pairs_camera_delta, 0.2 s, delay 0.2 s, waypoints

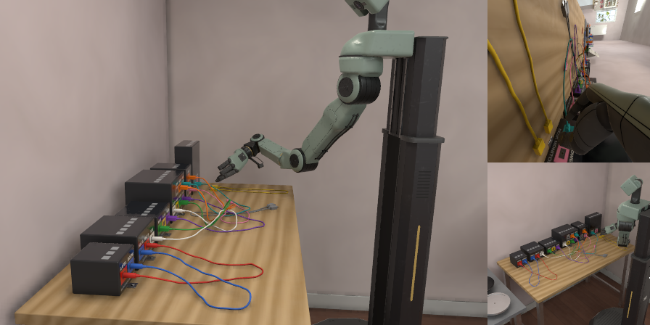R -111 72 1920, -80 58 16, -8 16 -98, 14, tips 19 33 149, 20 80 150, 8 52 90, -14 49 80. Base. Camera 525, 1 -98 -20

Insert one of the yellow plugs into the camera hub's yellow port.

position x=+1 y=+4 z=+1 rotation rx=+0.1 ry=+0.1 rz=-0.1 grip=-1 thumb thumb_x=+0 thumb_y=+0 thumb_z=+0 index index_x=+0 index_y=+0 index_z=+0 middle middle_x=+0 middle_y=+0 middle_z=+0 ring ring_x=+0 ring_y=+0 ring_z=+0 | base forward=+0 left=+0 turn_left=-0.1
